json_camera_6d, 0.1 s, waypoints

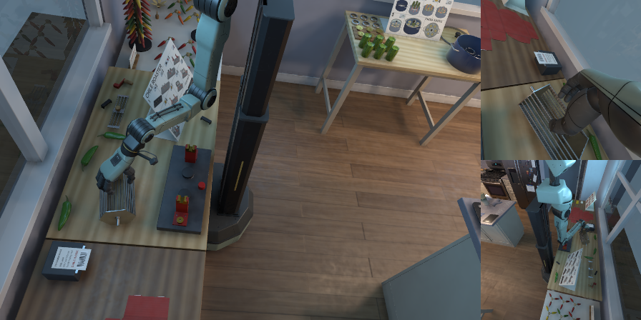R -454 96 1303, -13 56 82, -79 44 -43, 57, tips 20 19 149, 27 95 150, 5 96 150, -16 94 145. Base. Camera 1352, 15 -56 -81
{"arm": {"position": [-0.454, 0.096, 1.303], "rotation": [0.595, 0.705, -0.386, -0.793, 0.435, -0.427], "gripper": 0.057, "thumb": [0.020, 0.019, 0.149], "index": [0.027, 0.095, 0.150], "middle": [0.005, 0.096, 0.150], "ring": [-0.016, 0.094, 0.145]}, "base": [0.000, 0.000, 0.000]}

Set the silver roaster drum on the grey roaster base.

{"arm": {"position": [-0.524, 0.085, 1.304], "rotation": [0.432, 0.778, -0.457, -0.889, 0.282, -0.360], "gripper": 0.044, "thumb": [0.020, 0.032, 0.147], "index": [0.027, 0.086, 0.150], "middle": [0.005, 0.090, 0.150], "ring": [-0.016, 0.091, 0.145]}, "base": [0.000, 0.000, 0.000]}
